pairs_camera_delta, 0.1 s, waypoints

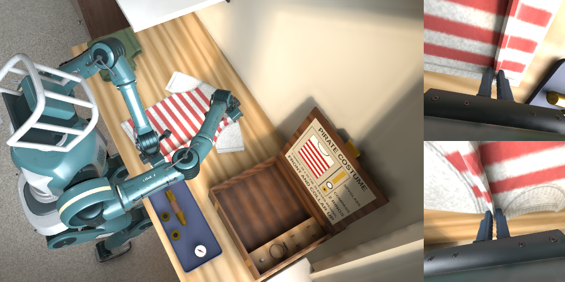R 93 -111 1470, 26 22 94, -60 -73 33, 8. L -221 87 1358, -4 44 90, 59 73 -33, 10. Base. Camera 1284, 5 -44 -90

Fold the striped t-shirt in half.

R: position x=+0 y=+1 z=+1 rotation rx=-0.4 ry=-0.1 rz=+0.6 grip=+1 | L: position x=+0 y=+1 z=+2 rotation rx=+0.1 ry=+0.0 rz=+0.4 grip=-1 | base forward=+1 left=+0 turn_left=+0.0
